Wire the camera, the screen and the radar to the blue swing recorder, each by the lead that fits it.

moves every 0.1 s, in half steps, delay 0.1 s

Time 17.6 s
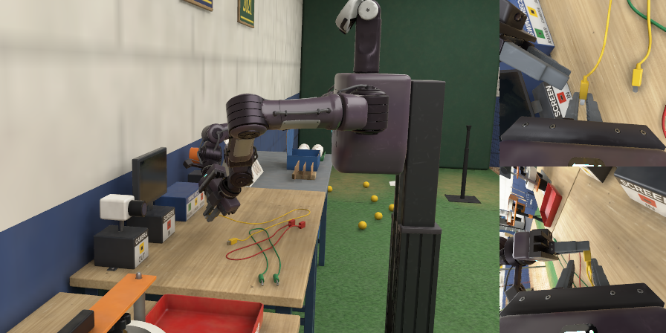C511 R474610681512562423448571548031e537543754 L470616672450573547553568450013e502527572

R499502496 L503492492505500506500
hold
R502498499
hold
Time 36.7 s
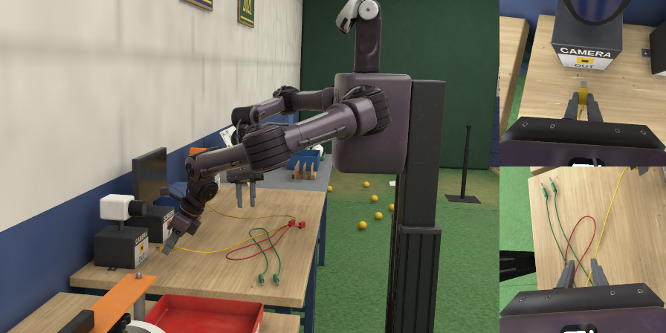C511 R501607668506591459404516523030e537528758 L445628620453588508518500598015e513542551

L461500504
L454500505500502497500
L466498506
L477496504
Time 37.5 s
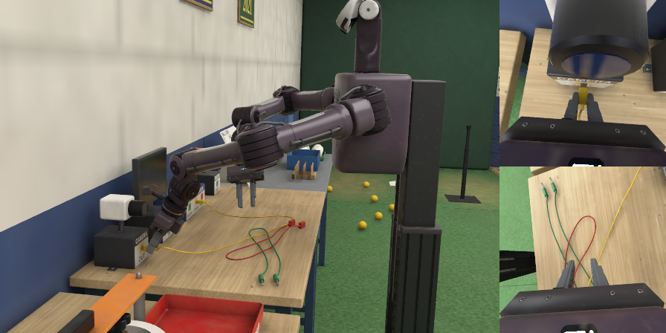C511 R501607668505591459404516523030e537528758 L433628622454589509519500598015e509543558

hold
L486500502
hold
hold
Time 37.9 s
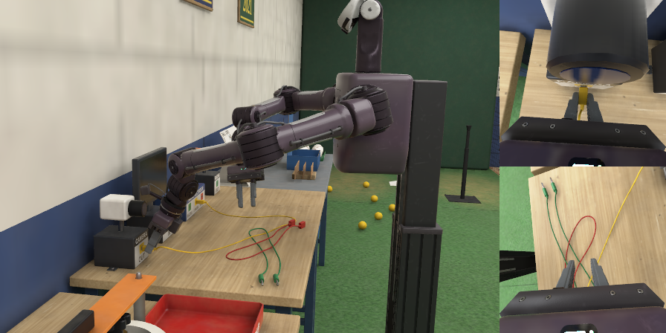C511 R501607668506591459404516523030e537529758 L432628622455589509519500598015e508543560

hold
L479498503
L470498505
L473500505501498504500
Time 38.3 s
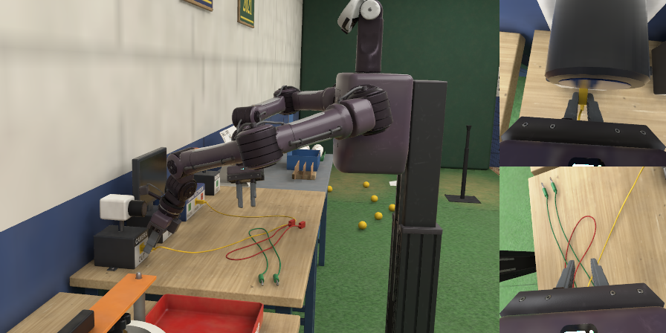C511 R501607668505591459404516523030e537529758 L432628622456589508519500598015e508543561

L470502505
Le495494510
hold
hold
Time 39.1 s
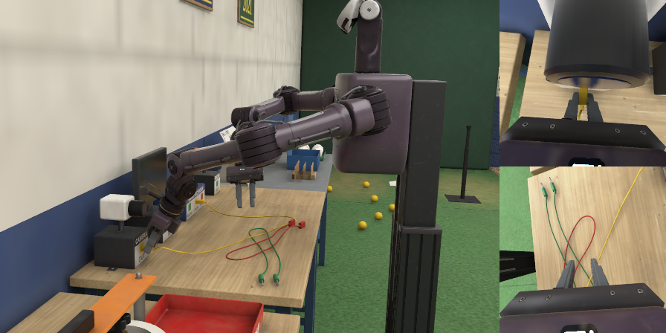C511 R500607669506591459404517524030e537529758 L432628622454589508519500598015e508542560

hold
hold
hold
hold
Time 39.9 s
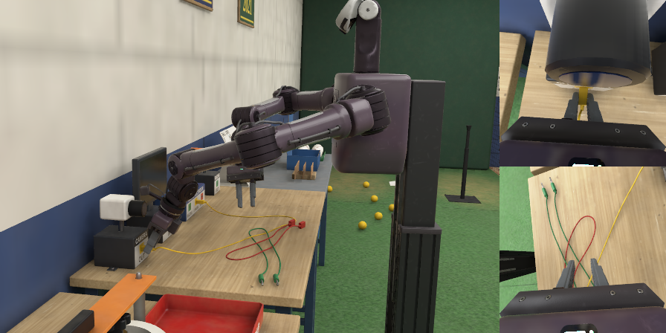C511 R501607669506591459404516523030e537528758 L432628622454588509518500598015e508542560

hold
hold
hold
R503500497 L502494499
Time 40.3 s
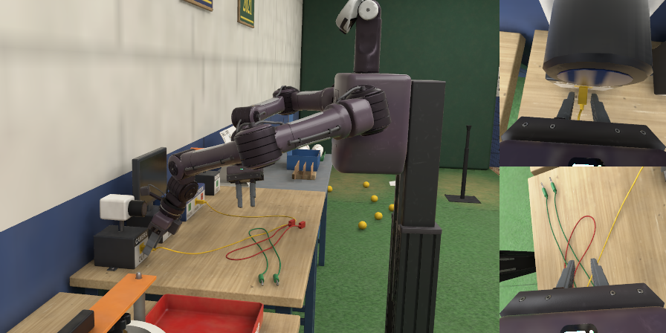C511 R501607669506591459404517523030e537528758 L432628622454588508518500598031e508542560

R507500483 L509484498
R514502467 L517474496500502500500
R519504449 L538462483499514496500
R523506438 L556454470496528490500
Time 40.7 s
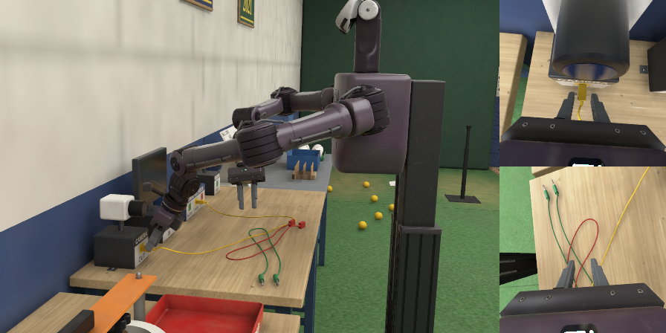C511 R502607664506591459404517524030e535529756 L435624622455589509520500598031e509541558

R526506429498498501500 L559462470495540486500
R525508431500496503500 L553476472494548484500e512470471
R524510434500496503500 L549484474493552482500
R523510435498496504500 L547486472490552482500
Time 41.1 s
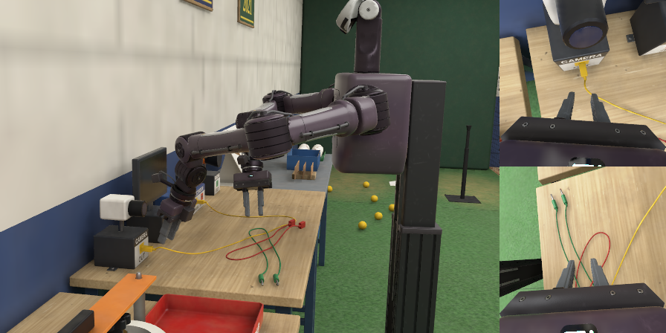C511 R507609649505591459404515522030e528532748 L446617615468593518550500587031e513535547

R522508433497494505500 L550486472487552485500
R523510435497492505500e470510447 L552486468485552486500
R524512434498492507500 L553486464485550486500
R523512435497490508500 L557486461484550488500
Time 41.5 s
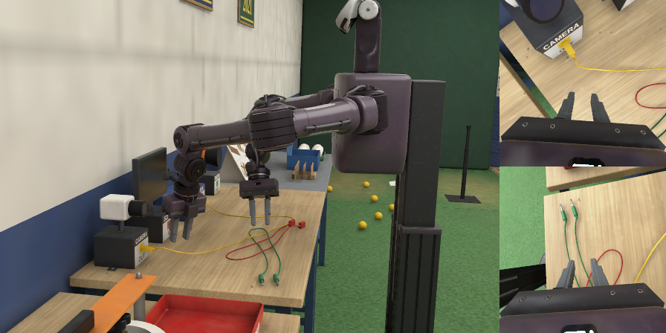C511 R513612632504591458402511516030e519536733 L458614607489598517583500556031e515529543

R523514435495488507500 L563486456482552492500e508472488
R521514436495488507500 L567484449482550495500
R521516436495488510500 L578482440482546495500e525450473
R521520436495486510500 L587484432485542495500e535438467
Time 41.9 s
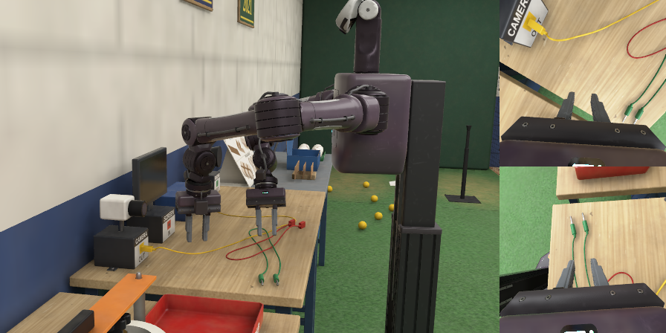C511 R516615619503590456401507508030e516539724 L471612598497600507597501526031e518524539

R521524436495486510500 L591482428489530496500e553456454
R518526439494488508500 L591484431493516498500
R515528450495492507500 L581486440
R510528462 L566488451499502498500
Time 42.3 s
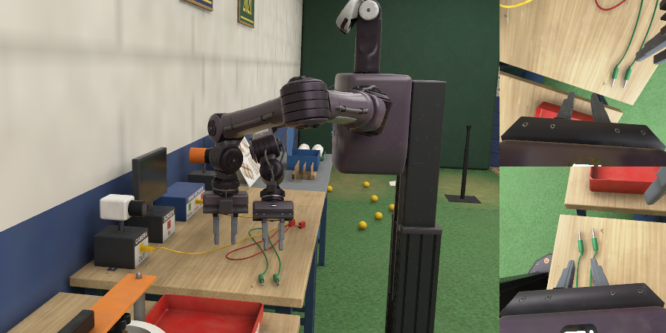C511 R520621605502588453400501498030e514544712 L490608582500600501600500506031e531516528

R504522478498498501500e500508473 L546492465
R504514489 L530496479
R502508499 L515498493
L506498500
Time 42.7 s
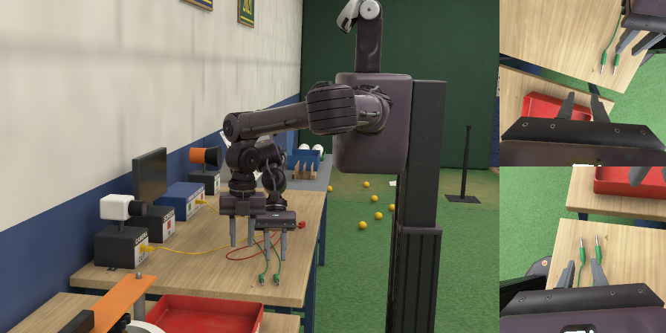C511 R521626600502588452400500496030e514546706 L499607575500600501600500506031e543518521

hold
hold
R504518489
R506538479500498500500
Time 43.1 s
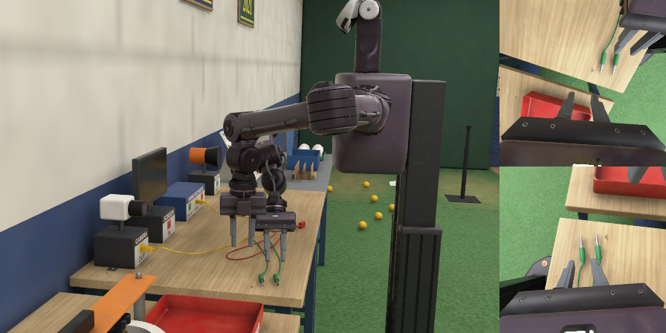C511 R521626600502588452400500496030e514547706 L499607575501600500600499506031e543518520

R506542479
R504532483
R502520490
R502510496500500500470
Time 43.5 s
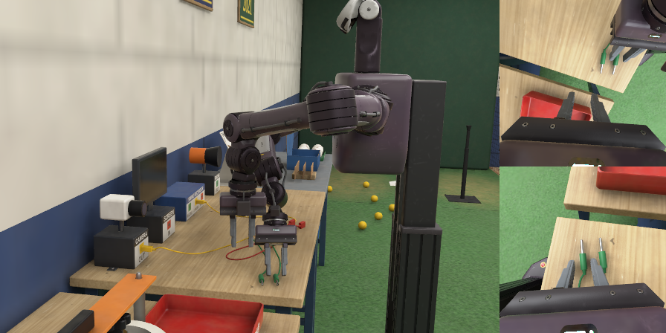C511 R522635595502588452400500495030e515551700 L499607574501600500600499506031e543518520

hold
R501500502
hold
hold
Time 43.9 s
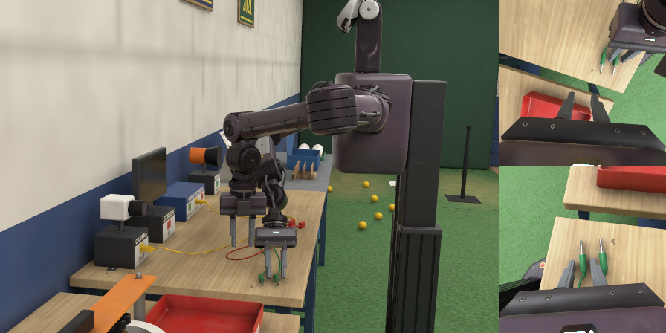C511 R521636594503588452400500495020e516552699 L499607575501600500600499506031e543518520

hold
R501496504
R497480521
R490466543498502501500
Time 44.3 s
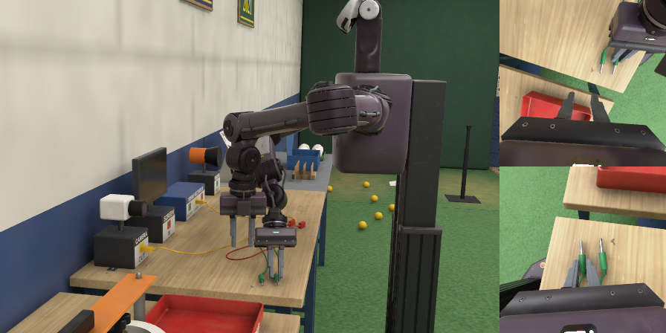C511 R521635595503588452400500495012e515552700 L499607575501600500600499506031e543518520

R479462574498510501500e495472573
R469466599500518500500e503470595
R464474611500528500500e517478605
R463480612500538500500e528484605
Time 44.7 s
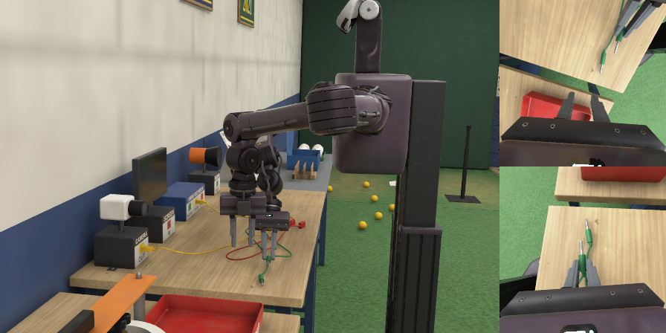C511 R516627613497588452400500506012e515547715 L499607575501600500600499506031e543518520

R461484614500546500500e538486602
R461486614500548500500e546484595
R461490614500550500500e552486587
R460492615500552500500e557486580
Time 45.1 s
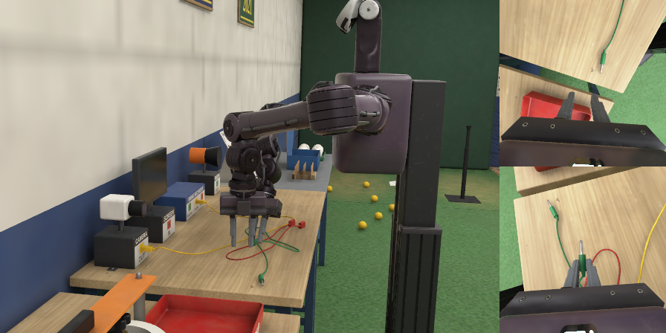C511 R507624638481588456408500539012e524543739 L499607575501600500600499506031e543518520

R459494618500554500500e560484575
R459494618500554500500
R461494616500554500500
R459496618500554500500
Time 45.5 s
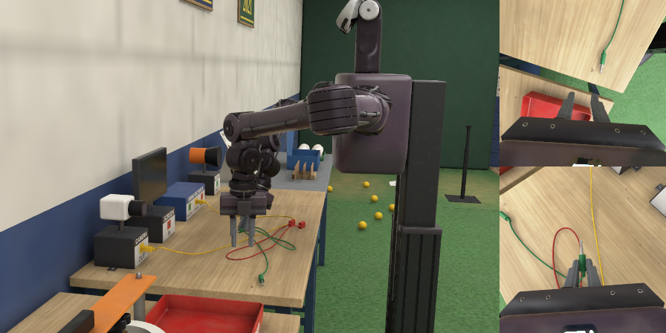C511 R498623663465588467432500573012e537540756 L499607575501600500600499506031e543518520

R458498616502554499500
R458498616502554499500e542484530
R458498616501552502500e538480525
R459500618501550502500e534484521
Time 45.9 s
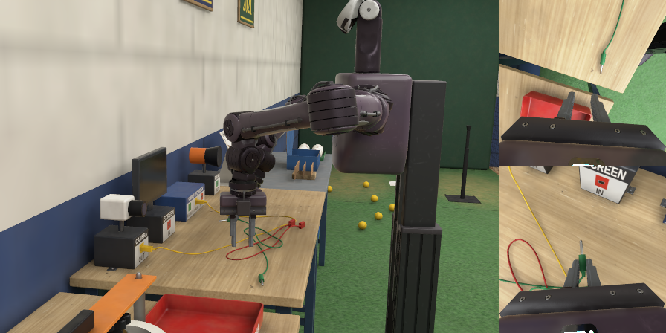C511 R487622692454588486472500596012e552536766 L499607575501600500600499506031e543518520

R459502618500550500500e527488516
R457502615500546500500
R454502612500540500500
R454506609500536500500
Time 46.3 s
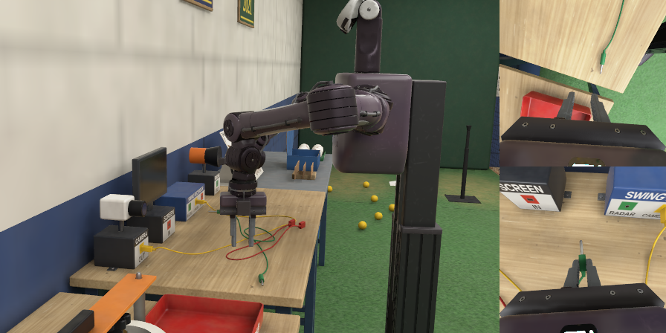C511 R478623715452588501503501600012e557534769 L499607575500600500600499506031e543518520

R455508592501524502500
R460510572501510502500
R468508546500504500500
R479506524
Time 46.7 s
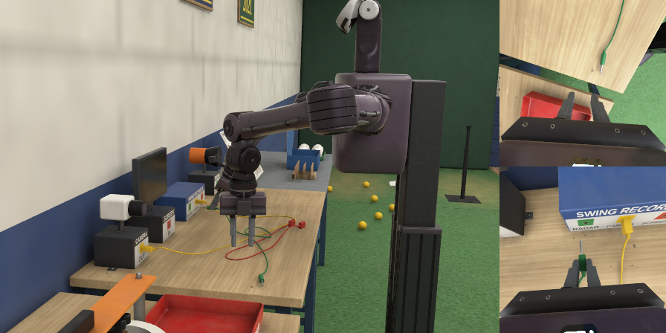C511 R469625734453588508518500598012e558534770 L499607575501600500600499506031e543518520

R488502508
hold
hold
hold
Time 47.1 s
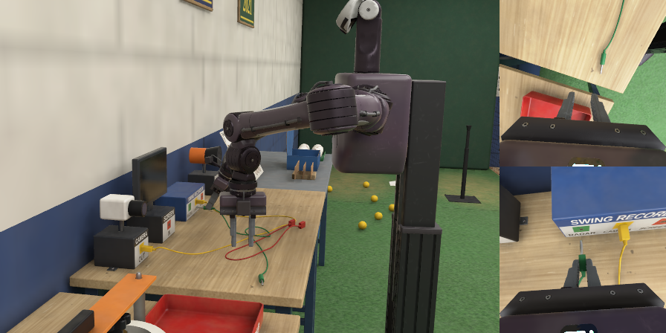C511 R466626736453588508518500598012e557534769 L499607575501600500600499506031e543518520

hold
R503500500
hold
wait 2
R483498504
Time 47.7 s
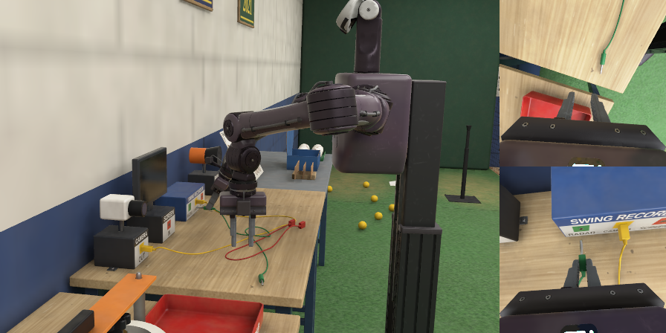C511 R466626736453588508518500598012e557534769 L499607575501600500600499506031e543518520

R465500509e468502485
R467500508e470498487
R477498504
R484496503
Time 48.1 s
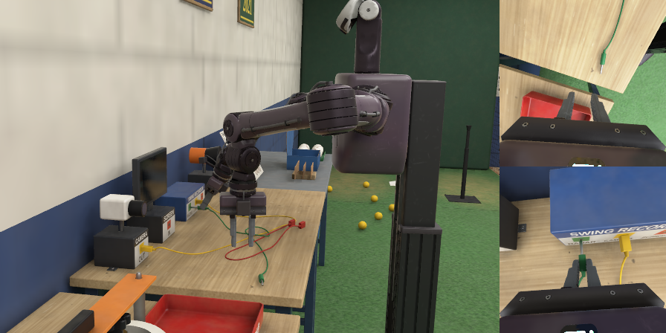C511 R460627737453588508518500598012e553534767 L499607575501600500600499506031e543518520

R486496502501500502500
R493498501
R497498500
hold
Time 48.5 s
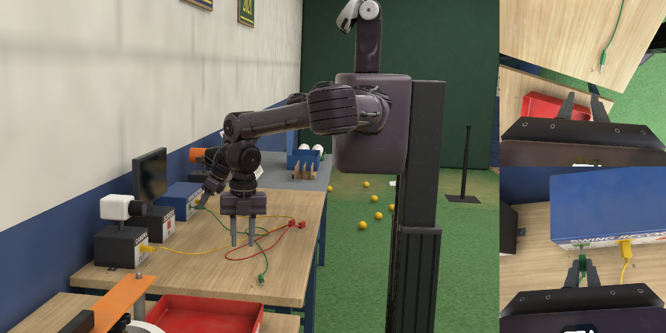C511 R458626738453588509518500598012e551535766 L499607575500600500600500506031e543518520

hold
R486498502
R470498505
R460498506
R456496507
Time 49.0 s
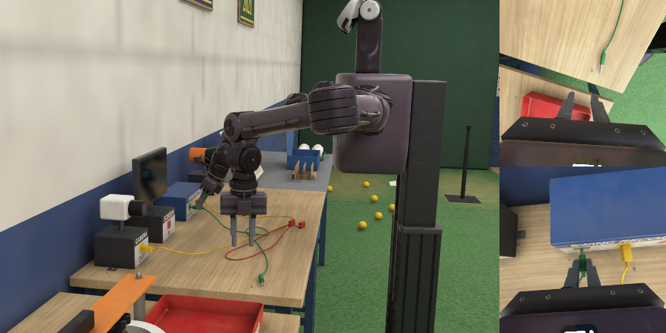C511 R456627738454588509518500598013e549535765 L499607575500600500600500506031e543518520

R456498507
hold
hold
R477500504
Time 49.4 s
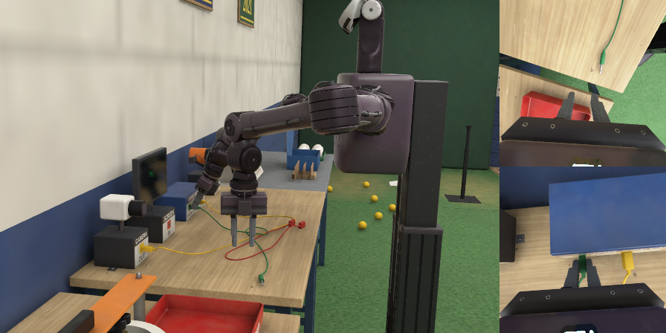C511 R453627739456589509518499598012e546536763 L499607575500600500600500506031e543518521

hold
hold
R490498501
R502496499
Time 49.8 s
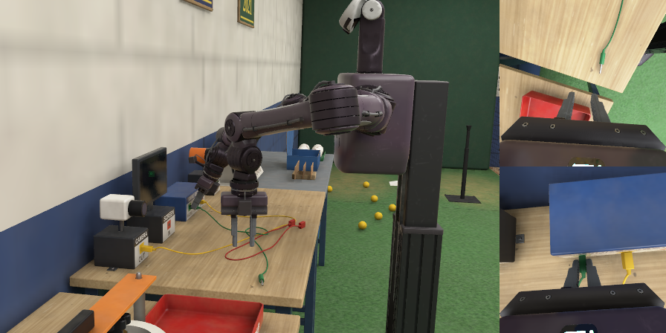C511 R453627739456589509518499598012e545536763 L499607575500600500600500506031e543518521

R503496497
R505496496
R505496496
hold
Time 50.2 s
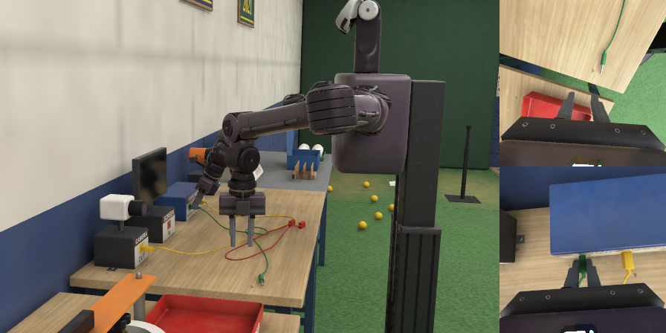C511 R453627739454588509518499598012e547536764 L498607575501600500600499506031e543518520

hold
R503498497
R500498497500500500516
hold
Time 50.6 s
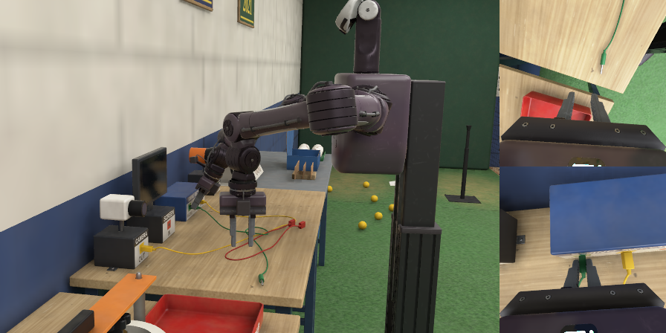C511 R453627739453588509518499598012e548536764 L499607575501600500600499506031e543518520

hold
hold
hold
hold
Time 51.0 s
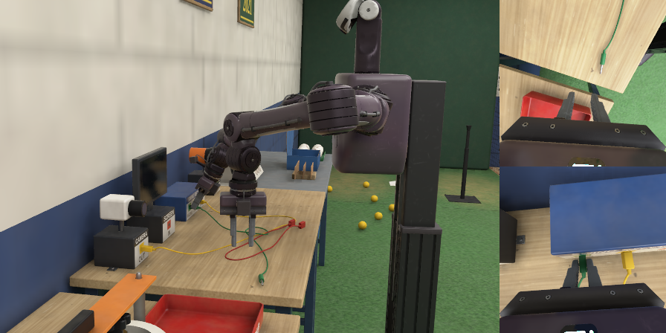C511 R452626739454588509519499598028e547536764 L499607575501600500600499506031e543518520

R506496500
R510486499 L507502505
R514474495498498501500 L511508509
R526460472487488503500 L516514515
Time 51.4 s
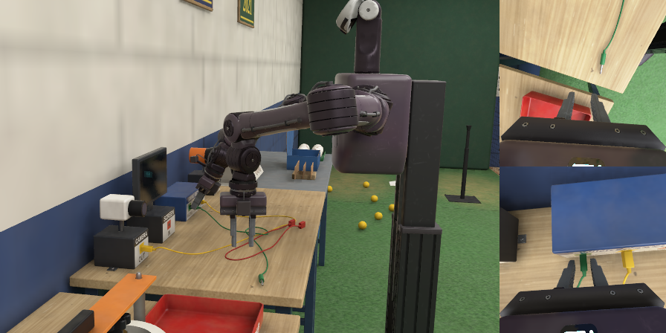C511 R454625738453588509518500598028e549535765 L499607576501600500600499506031e543518520

R535450446476478503500 L520518517
R533456434467470502500 L521518518
R525470431460464500500e527488513 L520518520
R522480431458462497500 L517520520
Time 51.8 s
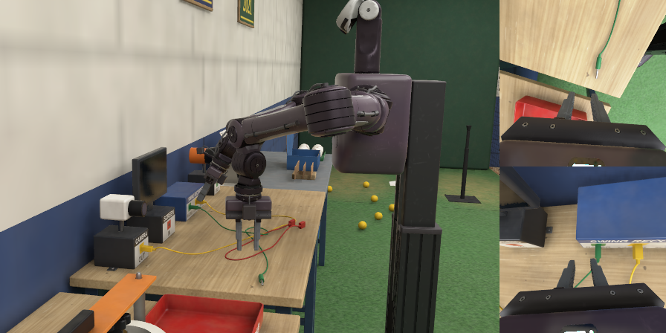C511 R459616728452587488504515599028e557533769 L503611579501600500600499506031e542519521

R522480428456462496500 L517520520
R525480420457464493500 L519520518
R530478413460464490500 L517520517500502503500
R534478399463464488500 L519520515
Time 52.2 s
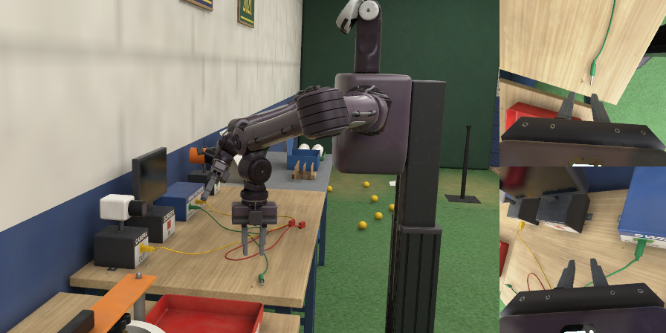C511 R464612712464578449478546586028e558533770 L506616583501600500600499506031e539520523

R536478389467466486500 L519522515e479500513
R534478383475476490500 L516524515
R532482385485486492500 L515524514
R528488398493492495500e473512481 L513522512
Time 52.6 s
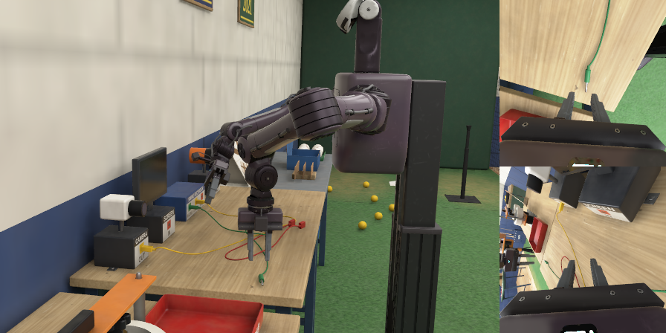C511 R471607689485565425465568565028e550536765 L510621587500600500600500505031e535521525

R520488416497498500500e476506484 L511518509
R515494442 L507512505
R509496465 L504508502
R505498485
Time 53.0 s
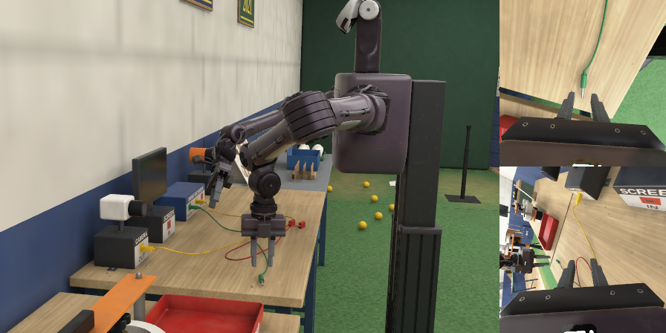C511 R475606670489562423465570562028e546538762 L512625589499600500600501505031e533523526

R502498496
hold
hold
L500522500
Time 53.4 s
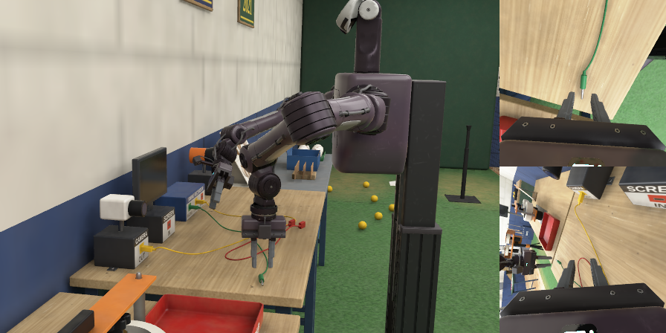C511 R476605668489562423465570562028e545538762 L512626589500600500600500505031e533523526

L500546500
L500548500
L500536500
L503522500500502500500
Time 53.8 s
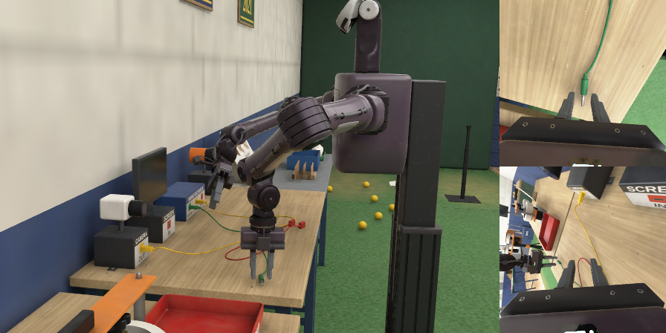C511 R475605668489562423465570562028e545538762 L511634589500600500600500505031e530526528

L503512500500500500469
L503504500500500500500
hold
hold
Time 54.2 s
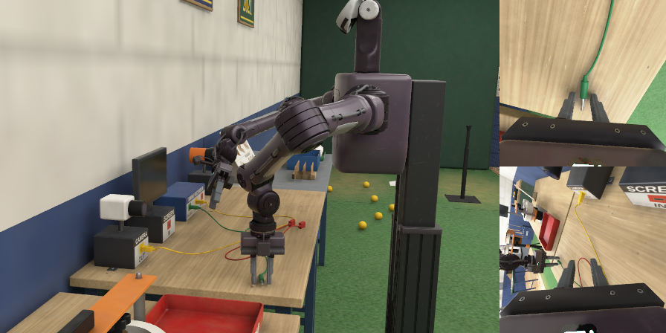C511 R476605668489562423465570562028e545538762 L512637589500600500600500504014e529528529

hold
hold
R503498500 L500494503
R503496503 L494476511500504503500
R504496505 L486456523499512508500
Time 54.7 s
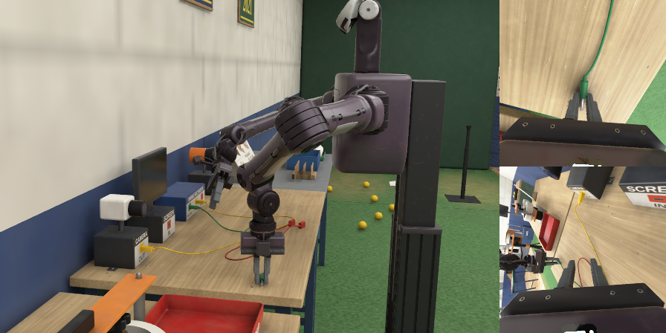C511 R476605668489562423465570562028e545538762 L511637589500600500600500505013e529528529

R504498499 L472454538500526518500e481480514
R502504493 L464462547504540529500e484482512
R501508489e491504492 L461470553505546533500
R501506489 L461474555508548533500e502500499
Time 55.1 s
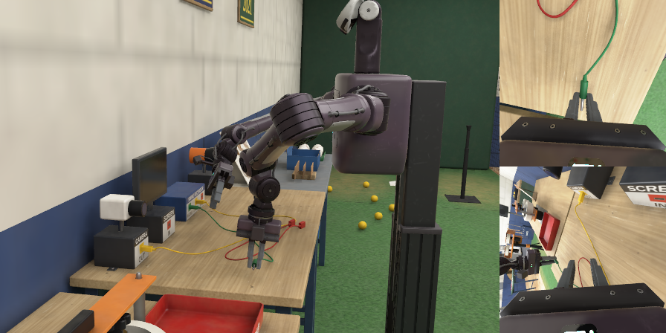C511 R476606668489562423465570562028e545539762 L505628597487599502598513486013e527524531

R499506487500500500500 L459478560512548532500e512508489
R502512487 L460482561516548531500e521510484
R501508489 L454480569519548531500e517510486
R501508489 L451480577521548530500e506510495
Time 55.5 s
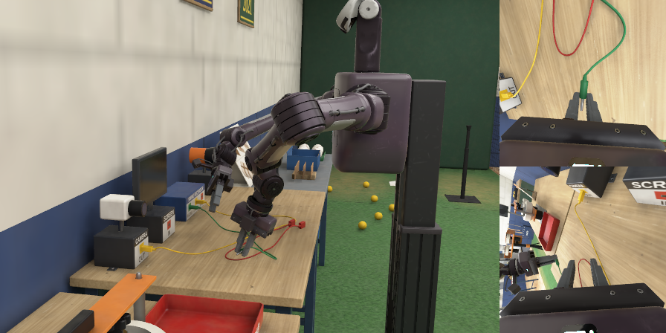C511 R475608665489562422465571562028e543539760 L496623610467593519581538454013e528524530

R501506489 L447478589524548527500e489506509
R499508490 L442480598525546523500
R501506492 L438482605524540519500
R501504492 L436484606520532514500
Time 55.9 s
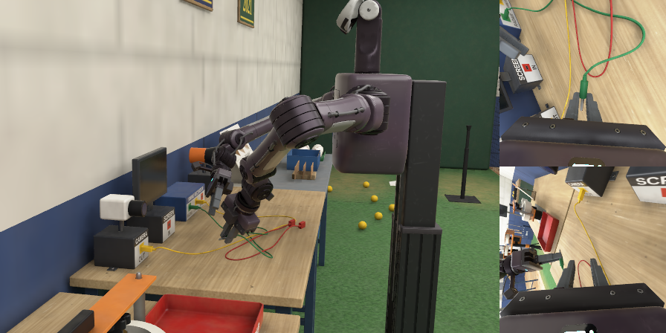C511 R475610662489562423465571562028e542541759 L484619629461580546551560439013e526526531

R502504496 L442486595514522509500
R503502497 L452488579508512506500e450504562
L468492555
L481496533503502500500
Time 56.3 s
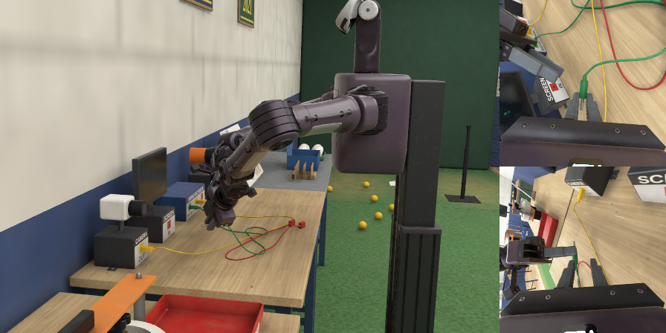C511 R475611661489562423465571562028e541541758 L472616650465571561535570438013e515528544

L493498514
hold
hold
hold
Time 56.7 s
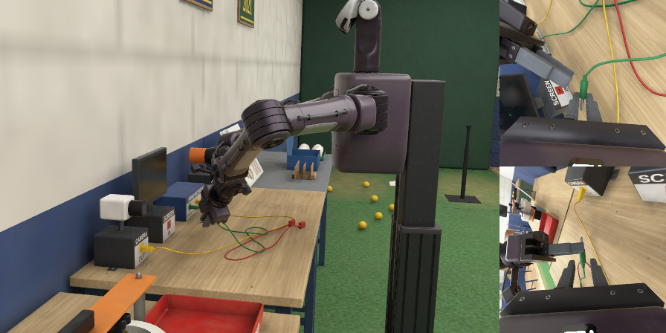C511 R475611661489562423465571562028e541541758 L469616654466571562534571438013e512528548

B500499500
B499493498
B499482495
B498468491
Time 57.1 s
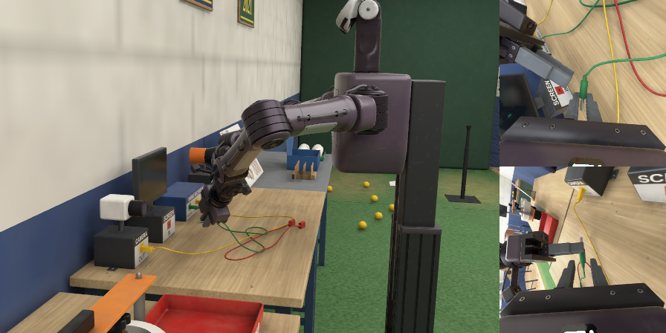C511 R475611662489562423465570562028e542541759 L469616655466571562534571438013e512528549

B496457488
B495449486
B495445485
B495445484
